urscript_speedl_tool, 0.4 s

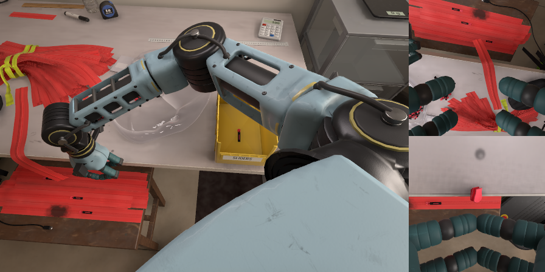R -275 564 225, -1 100 -6, 100 0 -6, 0, tips 19 -7 109, 19 7 108, -19 7 108, -19 -7 109. L -468 310 139, -9 96 27, -99 -5 -15, 36, tips 19 26 110, 19 -26 111, -19 -26 110, -19 26 110. Camera 563, 1 85 53, 100 -1 0

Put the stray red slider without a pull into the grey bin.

speedl(in_tool([0.008, 0.001, -0.001, 0.00, 0.00, 0.00]), a=5) # right
rq_move(255) # right
set_thumb([0.000, 0.000, 0.000]) # right
set_index([0.000, 0.000, 0.000]) # right
set_middle([0.000, 0.000, 0.000]) # right
set_ring([0.000, 0.000, 0.000]) # right
speedl(in_tool([0.000, 0.000, 0.000, 0.00, 0.00, 0.00]), a=5) # left
rq_move(172) # left
set_thumb([0.000, 0.000, 0.000]) # left
set_index([0.000, 0.000, 0.000]) # left
set_middle([0.000, 0.000, 0.000]) # left
set_ring([0.000, 0.000, 0.000]) # left
